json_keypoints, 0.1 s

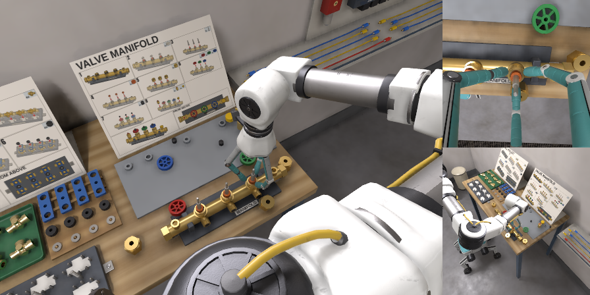R 359 -402 77, 0 0 -100, -34 -94 0, 29, tips 0 -21 199, 17 10 199, -18 11 199. Base. Camera 10 -193 769, 55 -20 -81, -38 -92 -3
{"arm": {"points": [359.4, -402.6, 196.8, 367.6, -379.0, 76.9, 351.0, -424.9, 76.7], "thumb": [0.0, -21.2, 199.0], "index": [17.3, 10.1, 199.3], "middle": [-18.4, 10.6, 199.4]}, "base": [0.0, 0.0, 0.000]}

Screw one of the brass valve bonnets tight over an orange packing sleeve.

{"arm": {"points": [358.7, -402.8, 201.5, 367.0, -379.4, 81.6, 350.3, -425.1, 81.4], "thumb": [0.0, -20.2, 199.0], "index": [17.8, 10.2, 199.3], "middle": [-18.3, 10.5, 199.3]}, "base": [0.1, 0.1, 0.000]}
